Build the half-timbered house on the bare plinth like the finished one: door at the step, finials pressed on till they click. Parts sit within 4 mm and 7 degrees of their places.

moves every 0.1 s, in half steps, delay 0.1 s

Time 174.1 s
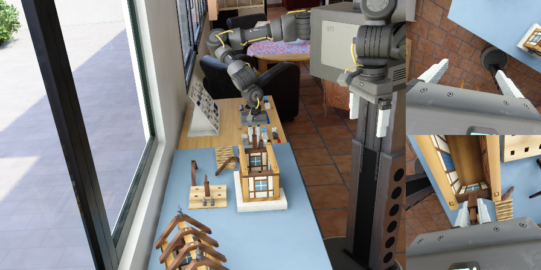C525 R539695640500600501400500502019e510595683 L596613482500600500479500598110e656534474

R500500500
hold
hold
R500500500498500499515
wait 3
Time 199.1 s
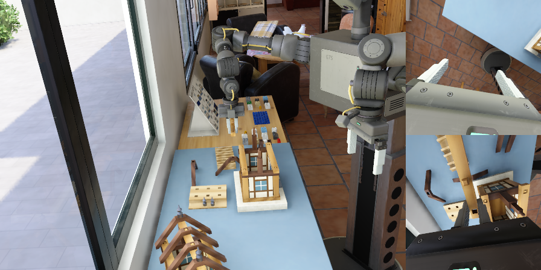C525 R515686646501600500600499495019e515594702 L596639482500600500479500598110e656561474

R486464392499498502500e486452392
R511464392e493456393
R531464394500498500500e497470397
R551464400e503474404
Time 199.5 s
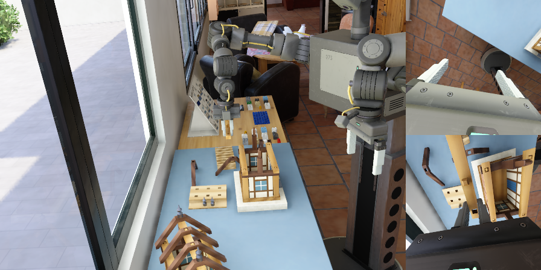C525 R512679624500600500600500496019e512586680 L595640482500600500479500598110e656561474

R562464409500498500500e509470411
R572466415
R577468424500498500500
R575482434
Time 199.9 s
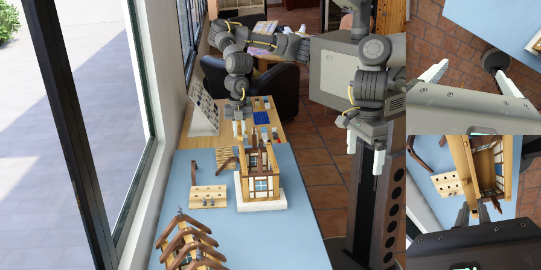C525 R524671605500600500600500497019e514580661 L596640482500600500479500598110e656561474

R565506449
R547528465
R525538482
R509532493498498499500
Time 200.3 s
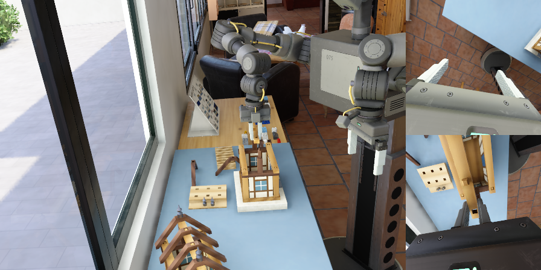C525 R537672594499600500600501498019e516580647 L596640482500600500479500598110e656561474

R503518499
hold
hold
hold
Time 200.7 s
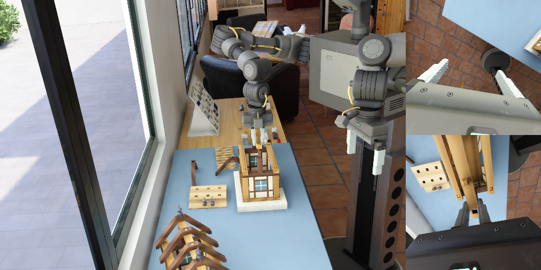C525 R538676593500600500600500499019e516584645 L595640482500600500479500598110e656561474

R500500500
hold
hold
R501502503
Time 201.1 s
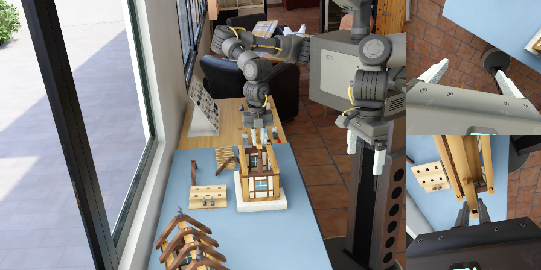C525 R538676593500600500600500499019e516584645 L596640482500600500479500598110e656561474

R501506503500502500500
R501508503e501500498
R501510503
R499512502
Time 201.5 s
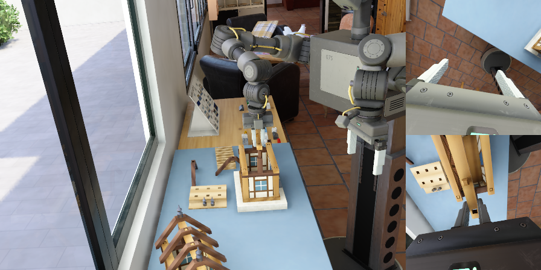C525 R539677593500600499600500498019e516584645 L596640482500600500479500598110e656561474

R500516500
R500516500
R502514501
R500514500
